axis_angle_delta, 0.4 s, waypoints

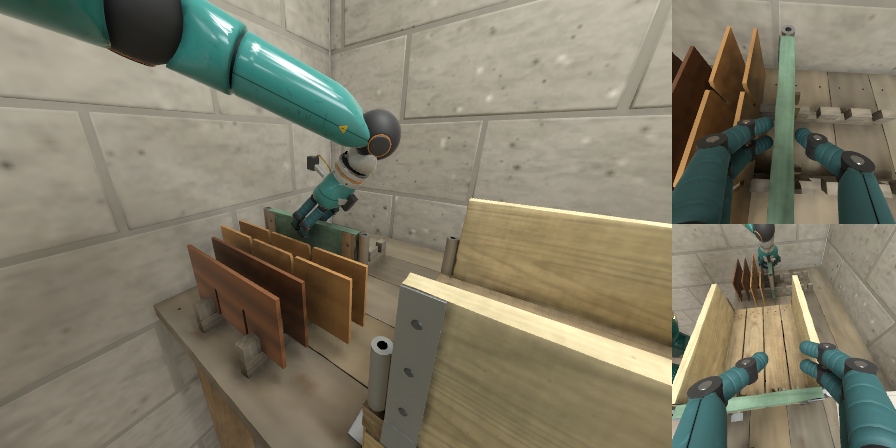R 500 -283 1091, 14 76 -64, 98 -18 0, 34, tips 0 -26 146, 12 25 147, -12 25 147. L 548 335 899, 6 63 -78, 100 -10 0, 23, tips 0 21 145, 12 -20 146, -12 -20 147. Base. Head 31 21. Camera 188 49 1076, 80 49 -35, 52 -85 0

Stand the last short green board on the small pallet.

right position: 0.0 0.0 0.1; gripper: 3.4; thumb: 0.0 0.0 0.0; index: 0.0 0.0 0.0; middle: 0.0 0.0 0.0
left position: 0.0 0.0 -0.3; rotation: -0.53 -0.82 -0.23 0.1; gripper: 0.0; thumb: 0.0 -2.1 -0.8; index: 0.0 1.7 -0.6; middle: 0.0 1.7 -0.6
base: 0.0 0.0 0.0
